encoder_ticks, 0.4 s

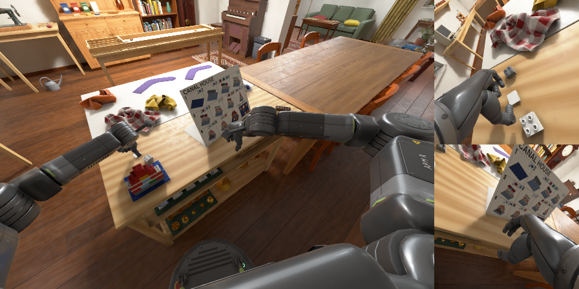R joints 84 56 -89 122 -131 68 -117, 467 -184 134, 0 0 -100, 99 17 0, 42, tips 15 18 124, 24 75 126, 6 75 125, -10 40 66, -21 39 60. L joints 69 35 -79 78 34 -79 87, 609 261 30, 0 0 -100, -79 -62 0, 28, tips 16 -17 106, 16 -77 107, 6 -43 74, -10 -40 66, -21 -39 60. Torso joints 279. Base. Head -13 46. Camera 96 -19 586, 64 -16 -75, -23 -97 1
3004,2682,1036,3431,562,2825,722,42,15,18,124,24,75,126,6,75,125,-10,40,66,-21,39,60,2833,2450,1150,2940,2439,1154,3034,28,16,-17,106,16,-77,107,6,-43,74,-10,-40,66,-21,-39,60,279,0,0,2048,1895,2571

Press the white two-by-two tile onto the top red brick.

3003,2682,1036,3430,562,2825,722,42,15,18,124,24,75,126,6,74,125,-10,40,66,-21,39,59,2819,2445,1148,2929,2427,1168,3040,28,15,-17,106,16,-77,107,6,-43,74,-11,-40,66,-21,-39,60,279,0,0,2048,1895,2571
